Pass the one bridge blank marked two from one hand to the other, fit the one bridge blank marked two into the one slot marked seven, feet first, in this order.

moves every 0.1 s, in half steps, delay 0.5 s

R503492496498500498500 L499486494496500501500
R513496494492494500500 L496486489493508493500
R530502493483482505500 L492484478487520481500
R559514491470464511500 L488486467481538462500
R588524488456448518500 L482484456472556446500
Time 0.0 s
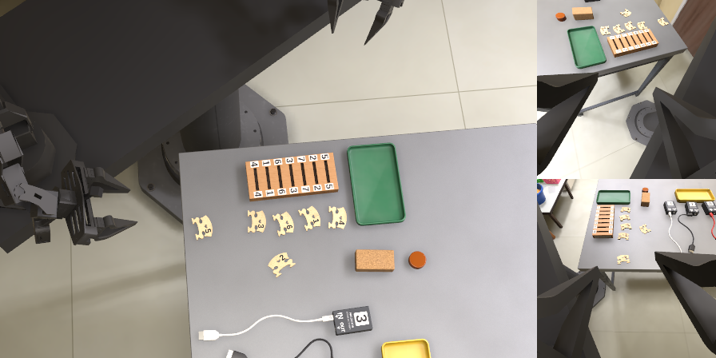C570 R438870365580559508526477406066 L536880456471566431413512548066

R613532485447436523500 L477486449468570433500
R632536482442430526500 L473486446465578426500
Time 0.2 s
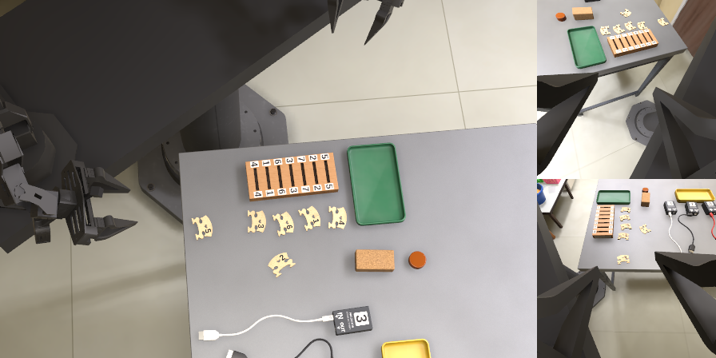C570 R439870365580559508526477406066 L536879456471566430413512548066

R641536478440426525500 L474486444464580422500
R643536476440426525500 L474486444462582420500
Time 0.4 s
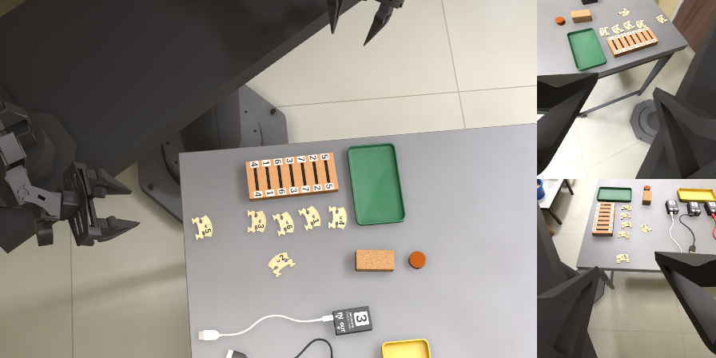C570 R440872365579561509531474408066 L535880455471566431417519553066

R641536478438426525500 L474486444460584419500
R640536480438424525500 L474486444460584421500
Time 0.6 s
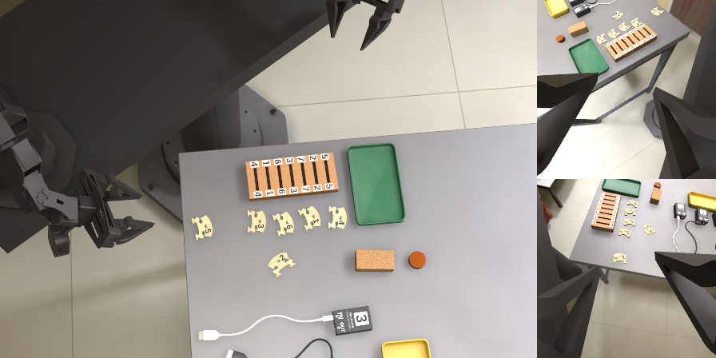C570 R446874365573567513545467417066 L534880453470566431432535564066

R642538482436422525500 L474488444460584421500
R642542482436418527500 L474488444459582423500
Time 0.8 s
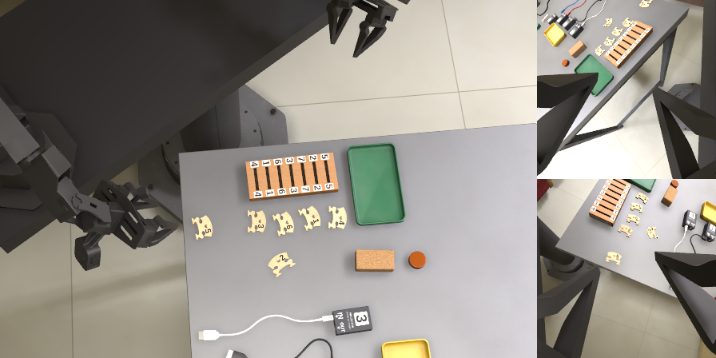C570 R456878364565574516563460433066 L533880449469567432456553572066

R634546480434416526500 L474488442459582423500
R624550479432414528500 L474488442459584423500
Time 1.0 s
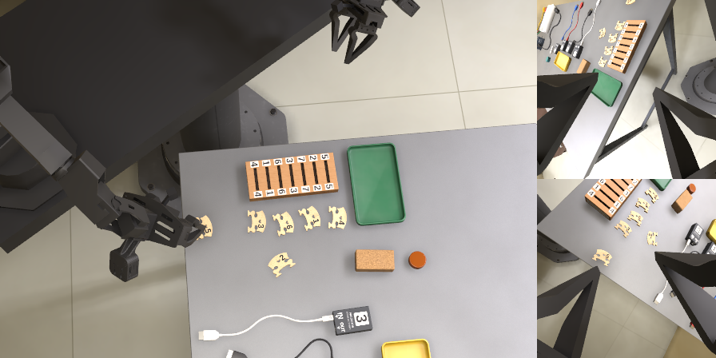C570 R467882362555582517578457454066 L531880445469568433487567573066

R608550478434418526500 L474486442460584421500
R594548477439424523500 L474486442460584421500
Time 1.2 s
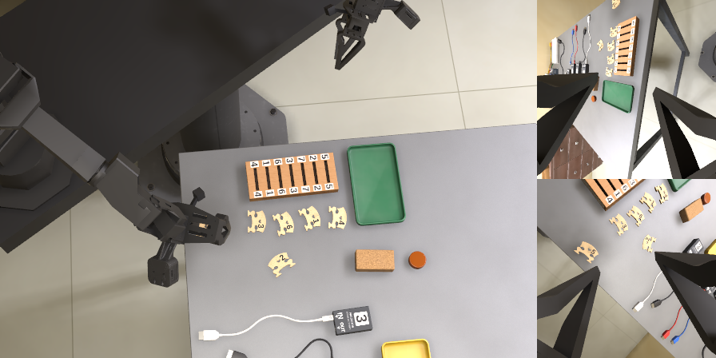C570 R474886361548587515586457471066 L530881442468568434513572568066

R574542475452442517500 L474484444459584423500
R554536472468466506500 L474486444459584423500
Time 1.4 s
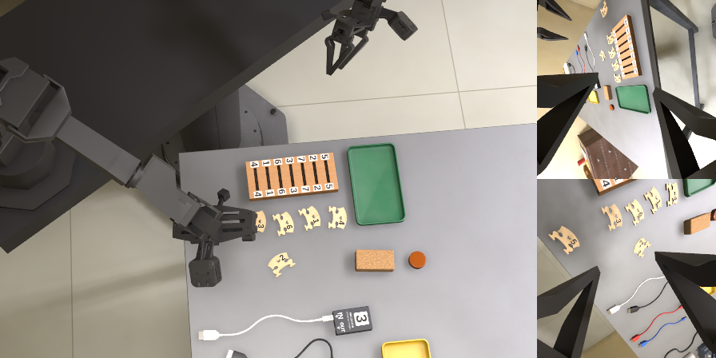C570 R487891360535593508593464504066 L528881438468568434550571550066

R537522474484486499500 L474486444459584423500
L474486442459584423500
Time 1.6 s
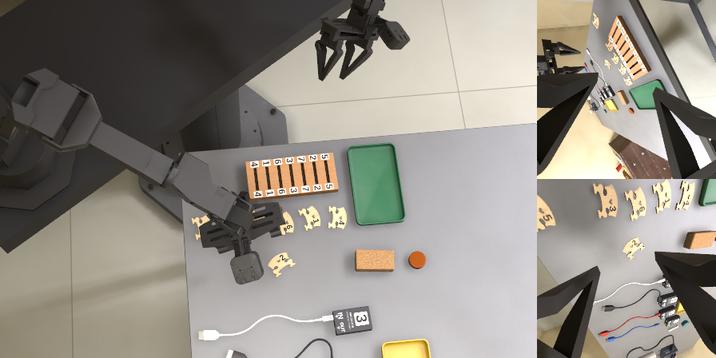C570 R496897358526596498592475532066 L527882434468569435574561528066

L472486442459586423500
L473486440459586423500
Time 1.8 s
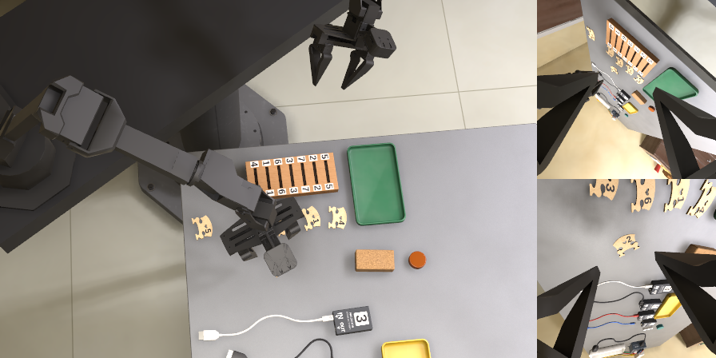C570 R502903357520597488584489553066 L525882430468570436590544503066

L472484442459586423500
L472482442459586423500
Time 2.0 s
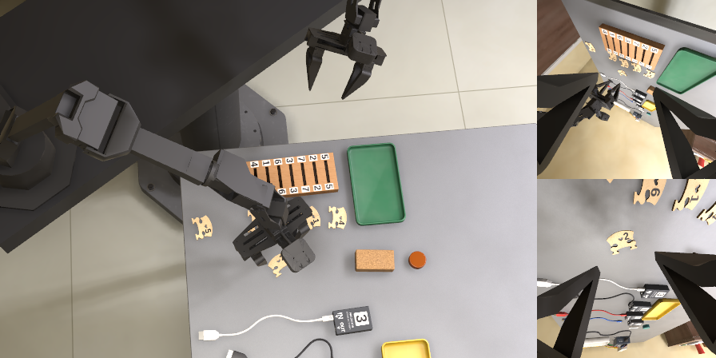C570 R505907355518597482579496561066 L524883426468571437595522477066

L472482442461586424500
L474482442461586424500
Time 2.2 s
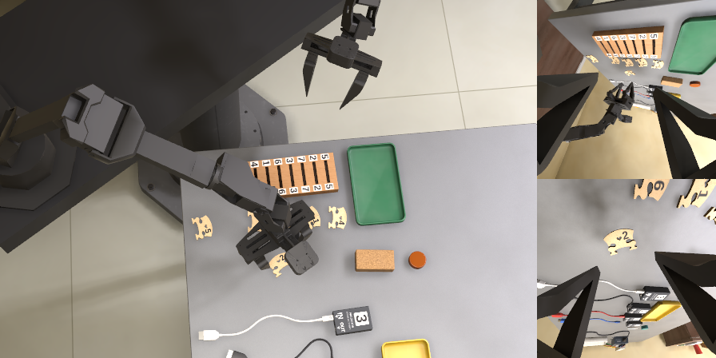C570 R506909354518597482579497561066 L523883423469571437589499454066

L474482442461586424500
L476480443461586424500
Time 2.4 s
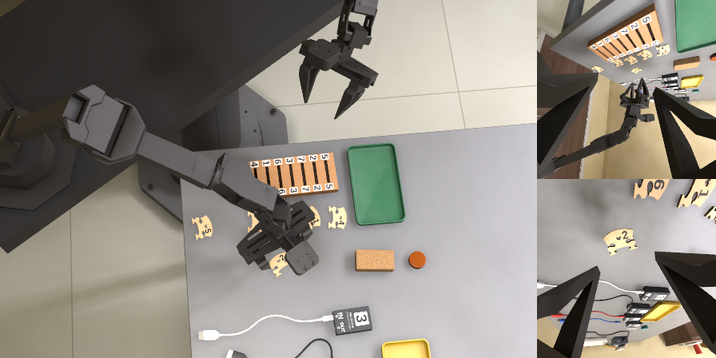C570 R506909354518597481579497561066 L521884419469572438572475435066

L476480445463584426500
L475480447465584428500
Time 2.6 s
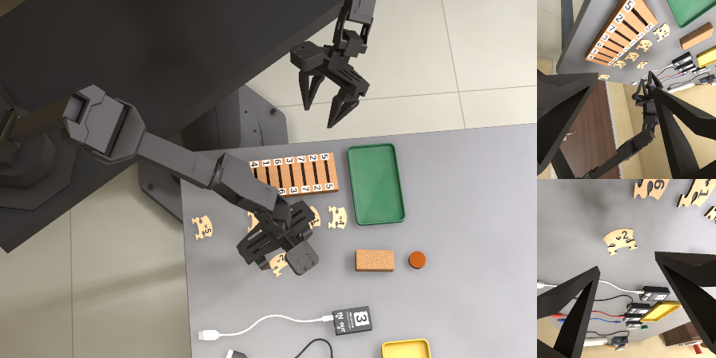C570 R506909354518597481579497561066 L519884415470573438547455424066

L477480451467574435500
L480478457473560448500
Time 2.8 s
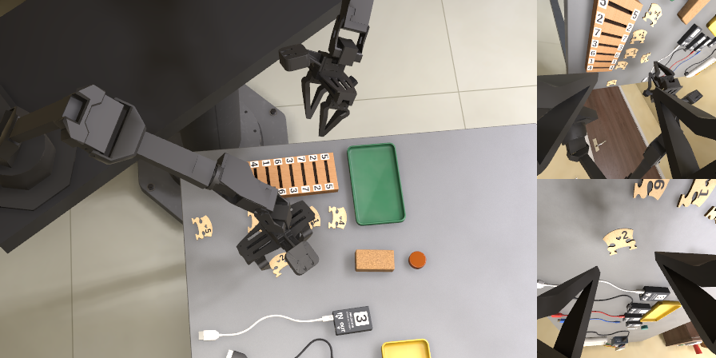C570 R506909354518597481579497561066 L518885411471574439516441421066

L482476468478542463500
hold
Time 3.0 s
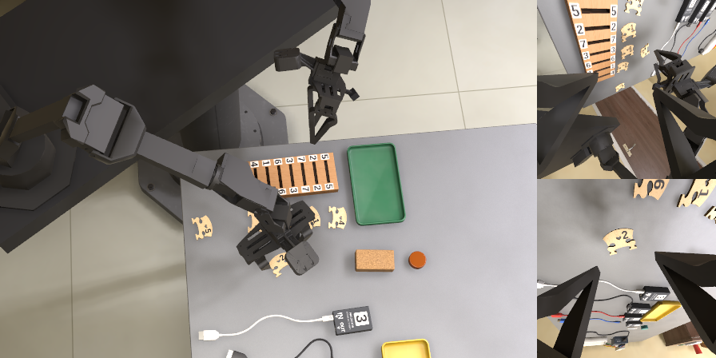C570 R506909354518597481579497561066 L517885407472574439483434427066

hold
hold
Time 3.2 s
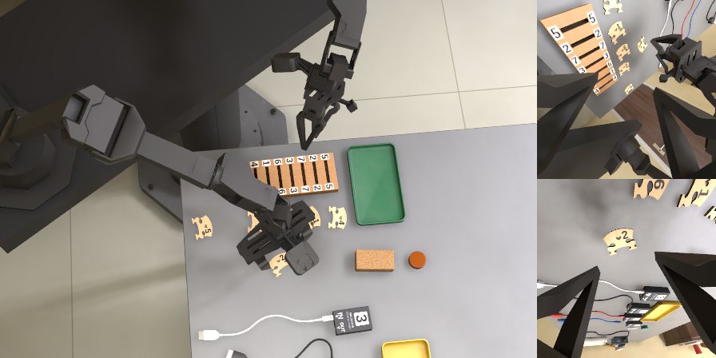C570 R506909354518597481579497561066 L516886403473575440454435440066

R512480490
R513486486
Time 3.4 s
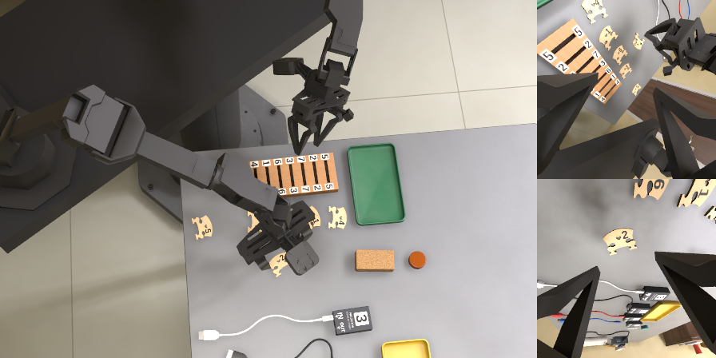C570 R506909354518597481579497561066 L515886400474575440435440453066

R512498480495500495500
R513516476494500497500
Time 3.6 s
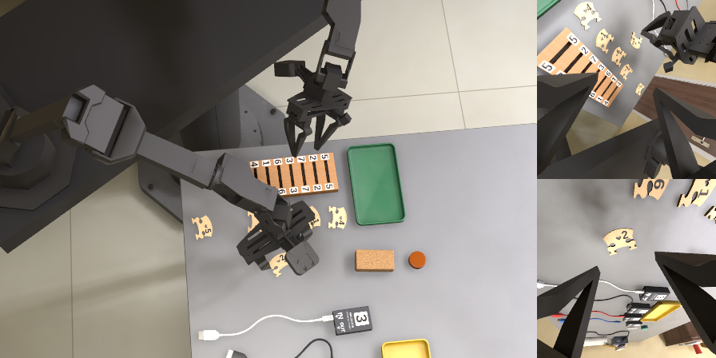C570 R506909354518597481579497561066 L514887399475576440430443458066

R513530474
R515534476
R516532479497502495500
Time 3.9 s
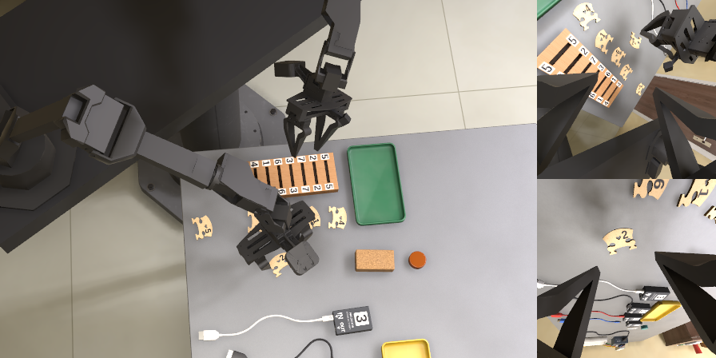C570 R506909354519596481579497561066 L514887399475576440429443458066

R516520481
R515506483
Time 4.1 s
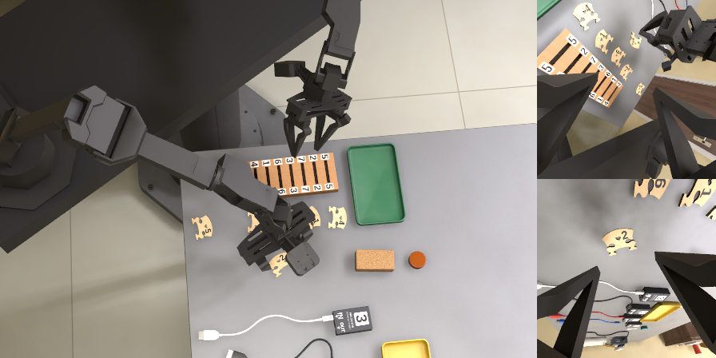C570 R507910354519596481579497561066 L514887399475576440429443458066

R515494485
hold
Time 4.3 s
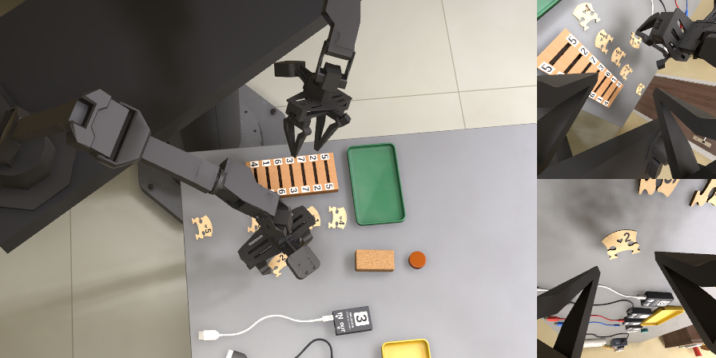C570 R506915353517597480578498562066 L514887399475576440429443458066

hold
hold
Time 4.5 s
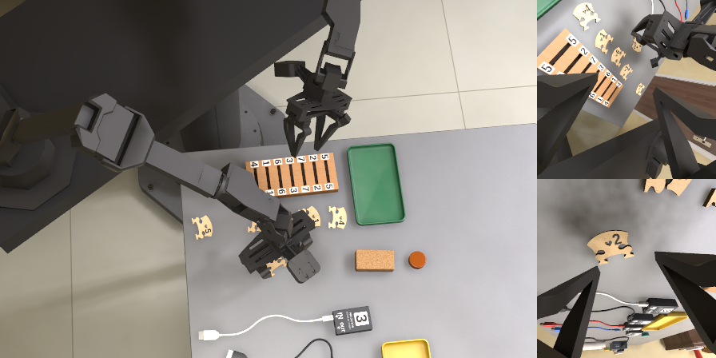C570 R507919352517597480578499562066 L514887399475576440429443458066

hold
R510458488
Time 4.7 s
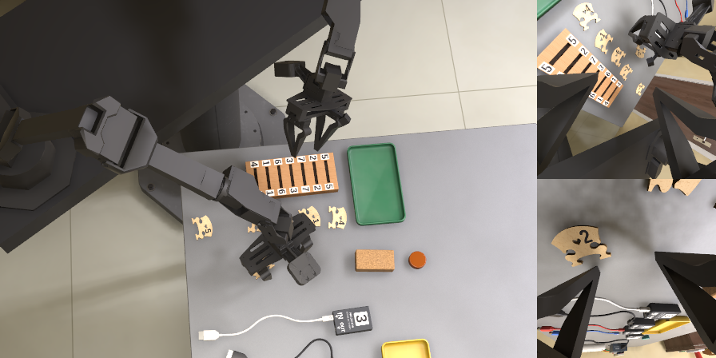C570 R507922352517597480578499562066 L514887399475576440429443458066

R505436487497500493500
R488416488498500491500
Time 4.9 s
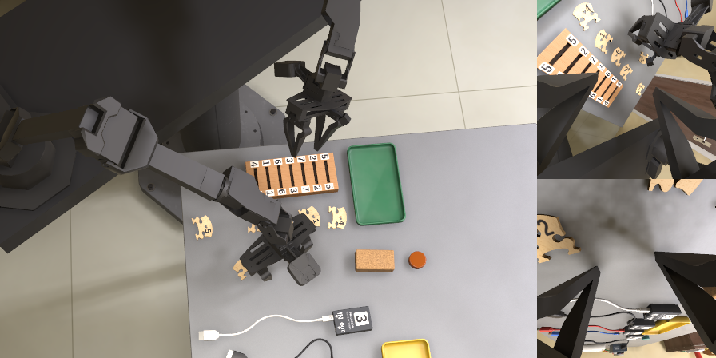C570 R507922352517597480578499562066 L514887399475576440429443458066

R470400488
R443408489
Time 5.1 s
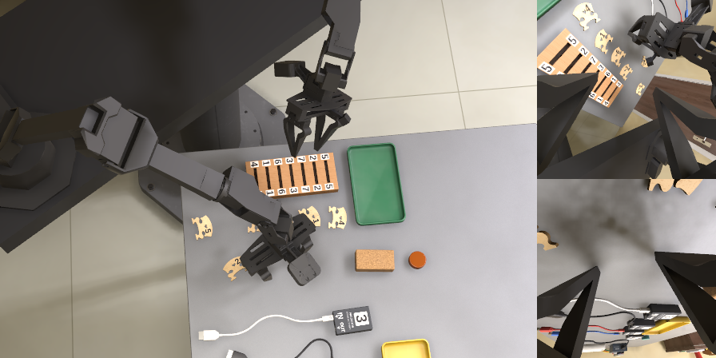C570 R507922352517597480578499562066 L514887399475576440429443458066

R423428490
R411454487
R413476486497502493500
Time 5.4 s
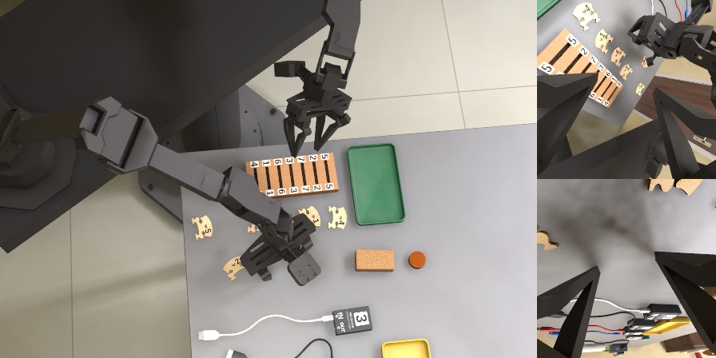C570 R507922352516597480578500562066 L514887399475575440429443458066

R431500487497502495500
R455514491498504498500
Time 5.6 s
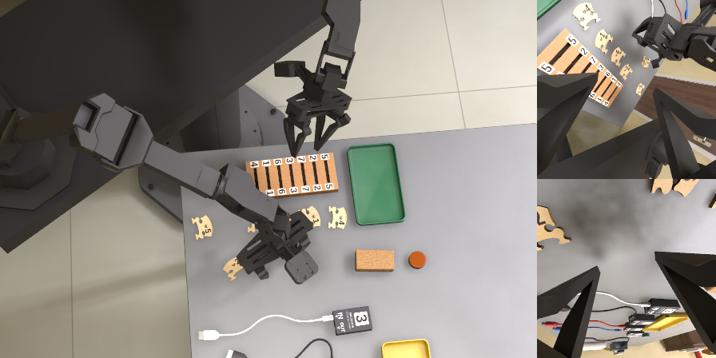C570 R505917352517597480578499562066 L514887399475575439429443458066

R479508494
R495494495
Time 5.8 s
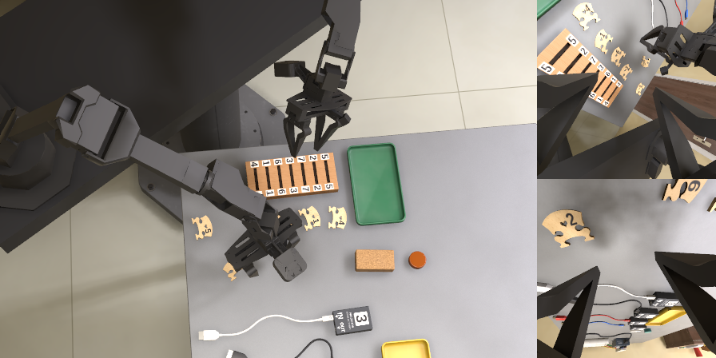C570 R499913352517597480578499562066 L514887399475575439429443458066

hold
R503484493
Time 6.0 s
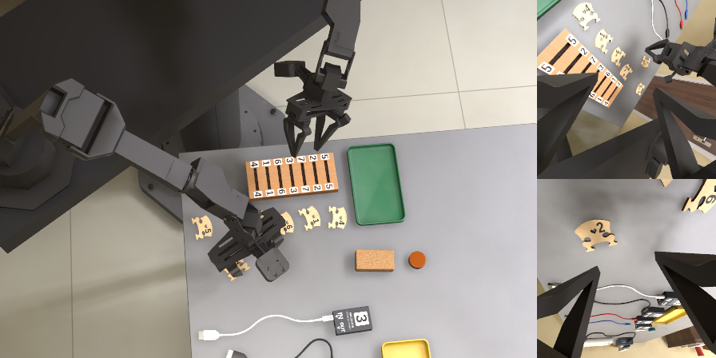C570 R493912352517597481578498562066 L514887399475575439429443458066

R504484491
R504492489
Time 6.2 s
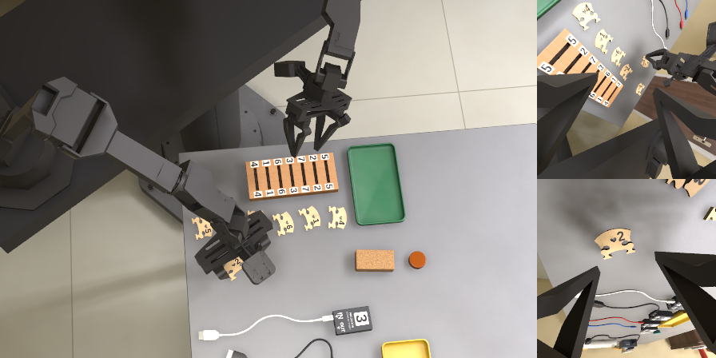C570 R486916351516597481579499562066 L514886399475575439429443458066

R503500486
R499512484
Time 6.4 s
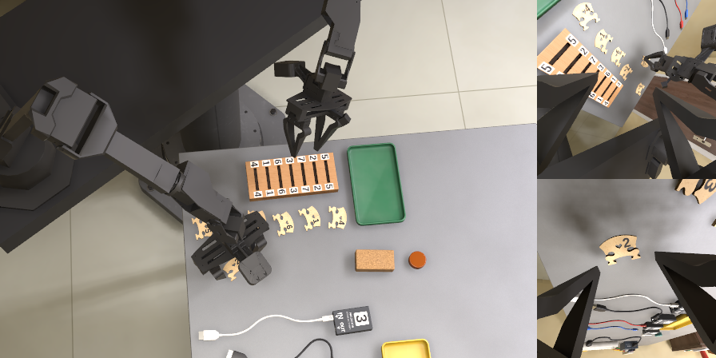C570 R485917351516597481579499561066 L514886399475575439429443458066

R497520483
R499518484
R503510486
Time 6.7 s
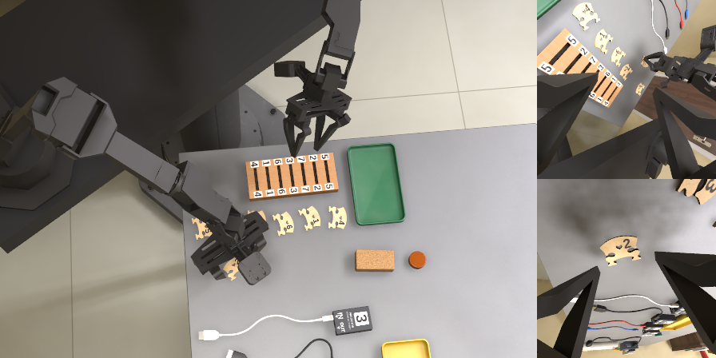C570 R485917351516597481579499561066 L514886399475575439429443459066

hold
hold
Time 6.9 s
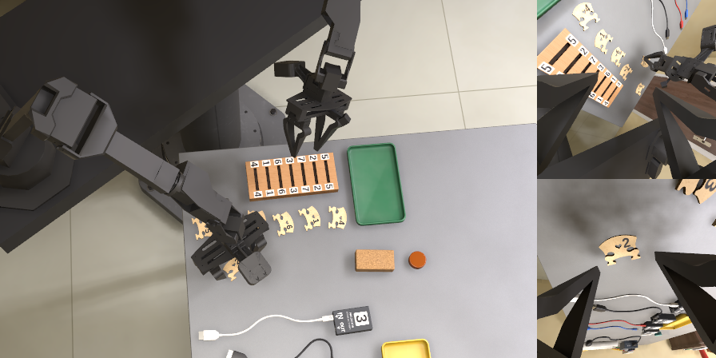C570 R485917351517597480579499561066 L514886399475575439429443459066

hold
R508490489499502496472
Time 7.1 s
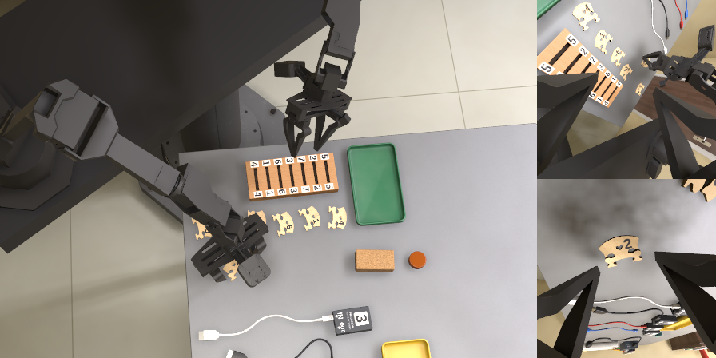C570 R485919350517597480579498561066 L514886399475575439429443459066

hold
R510490492
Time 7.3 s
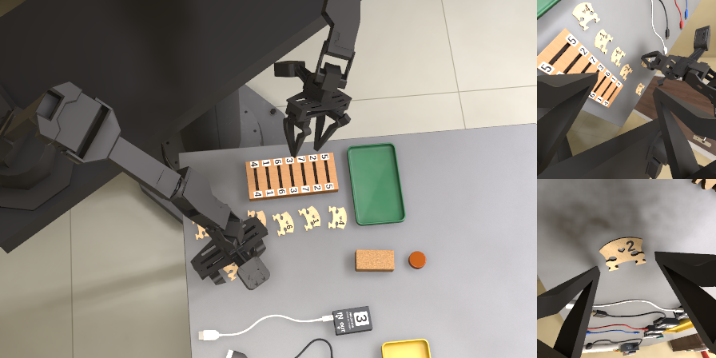C570 R484921350517597480579499561066 L514886399475575439429443459066

hold
hold
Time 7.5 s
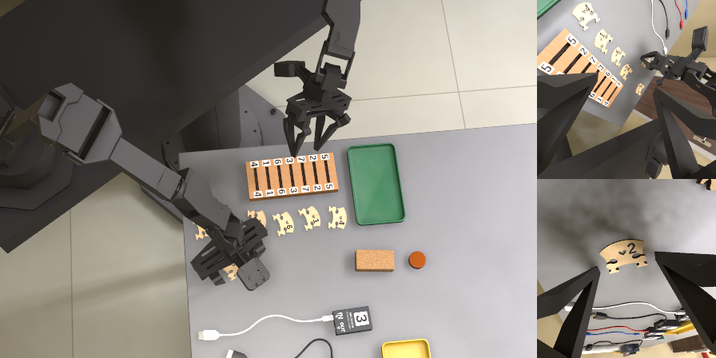C570 R484922350517597480579499561066 L514886399475575439429443459066

hold
R514460492497498495490 L493474493494502501460
